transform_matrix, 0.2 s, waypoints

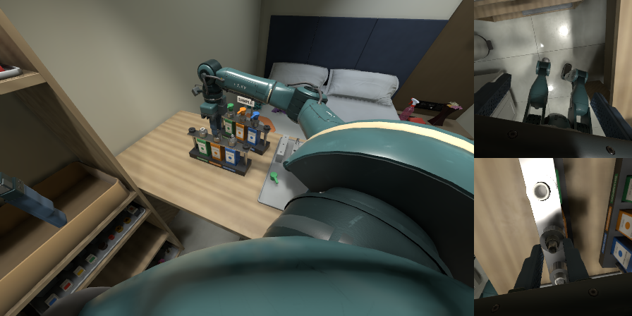R 518 -375 180, -2 0 -100, 37 -93 -1, 28. L 334 112 331, 0 0 -100, 0 -100 0, 110. Base. Head -45 45. Camera 87 -58 545, 50 -50 -71, -71 -71 0
right matrix: 0.927 0.375 -0.016 0.518 0.375 -0.927 0.005 -0.375 -0.013 -0.010 -1.000 0.180; gripper: 0.028
left matrix: 1.000 0.000 0.002 0.334 0.000 -1.000 -0.002 0.112 0.002 0.002 -1.000 0.331; gripper: 0.110
base: 0.000 0.000 0.000
head: -0.786 0.784

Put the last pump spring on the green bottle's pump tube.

right matrix: 0.963 0.270 -0.015 0.489 0.270 -0.963 0.006 -0.417 -0.013 -0.010 -1.000 0.230
left matrix: 1.000 0.000 0.002 0.334 0.000 -1.000 -0.002 0.112 0.002 0.002 -1.000 0.330
head: -0.784 0.784
